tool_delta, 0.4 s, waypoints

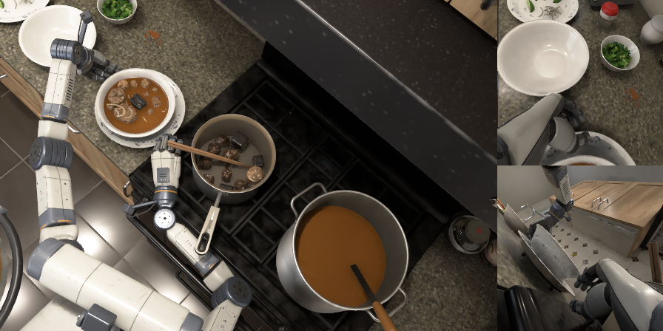R -62 1242 519, 14 53 84, -19 -82 55, 22, tips 14 27 125, 21 62 126, 4 65 125, -13 63 122, -28 65 109. L -229 1238 755, 72 69 7, 62 -60 -51, 17, tips 15 -31 125, 21 -63 125, 4 -62 125, -13 -64 122, -28 -64 109. Camera 1300, 13 93 35, 99 -14 0

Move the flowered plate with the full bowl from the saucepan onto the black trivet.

R505515445500500500504t501499499i500505500m500502500r500505500l500505500 L516518454509500500509t500505500i500495500m500495500r500495500l500495500
